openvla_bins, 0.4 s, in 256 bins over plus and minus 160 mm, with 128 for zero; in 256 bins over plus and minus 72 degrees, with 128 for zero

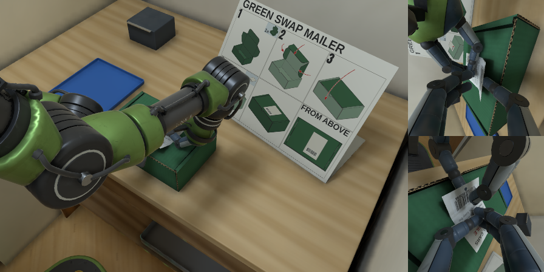R -87 -15 853, -64 8 77, -26 -96 -11, 0, tips 0 3 141, 12 4 147, -12 7 147. L -125 1 814, 50 -17 85, -31 88 35, 16, tips 0 19 146, 12 -14 147, -12 -14 146. Base. Camera 724, 0 -66 -75

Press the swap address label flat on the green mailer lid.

128 128 128 128 128 128 0 128 128 128 128 128 128 128 128 128 125 132 125 128 128 128 23 128 126 128 128 128 128 128 128 128 128 128 128
